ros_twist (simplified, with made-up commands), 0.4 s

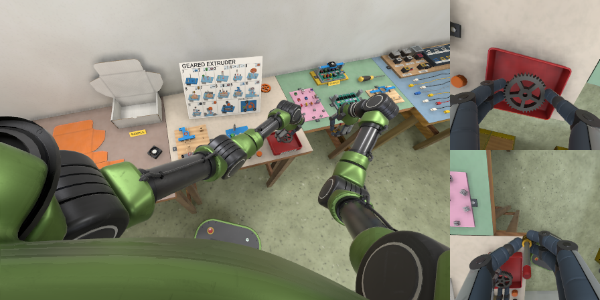R 659 -374 135, -4 -2 -100, -82 -57 5, 5, tips 0 -12 145, 12 11 146, -12 10 146. L 633 -176 59, -1 2 -100, 60 -80 -2, 61, tips 0 39 145, 12 -38 147, -12 -40 147. Base. Head 13 63. Camera 97 12 861, 44 10 -89, 22 -98 0

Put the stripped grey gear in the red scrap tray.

right_twist: {linear: {x: 0.000, y: 0.000, z: 0.000}, angular: {x: 0.00, y: 0.00, z: 0.00}}
right_gripper: {position: 0.000}
right_thumb: {thumb_x: 0.000, thumb_y: 0.000, thumb_z: 0.000}
right_index: {index_x: 0.000, index_y: 0.000, index_z: 0.000}
right_middle: {middle_x: 0.000, middle_y: 0.000, middle_z: 0.000}
left_twist: {linear: {x: 0.001, y: -0.002, z: -0.066}, angular: {x: 0.00, y: 0.00, z: 0.00}}
left_gripper: {position: 0.046}
left_thumb: {thumb_x: 0.000, thumb_y: 0.009, thumb_z: 0.001}
left_index: {index_x: 0.000, index_y: -0.010, index_z: 0.001}
left_middle: {middle_x: 0.000, middle_y: -0.011, middle_z: 0.001}
cmd_vel: {linear: {x: 0.000, y: 0.000}, angular: {z: 0.000}}
head: {pan: 0.00, tilt: 0.00}
